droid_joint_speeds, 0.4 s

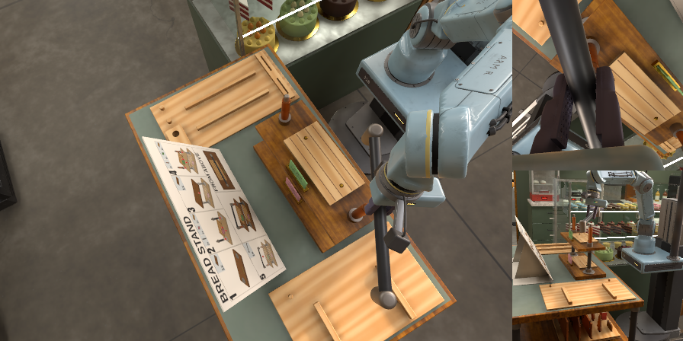R joints -55 38 -47 63 -121 -89 -20, 587 337 329, 21 16 -97, 85 -51 10, 20. Torso joints 523. Base. Camera 798 332 853, -11 -30 -95, -87 48 -5

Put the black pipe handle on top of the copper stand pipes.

[0.31, -0.33, 0.14, 0.47, 0.03, 0.15, -1.33, 1.00, 0.000, 0.000, 0.000, 0.000]
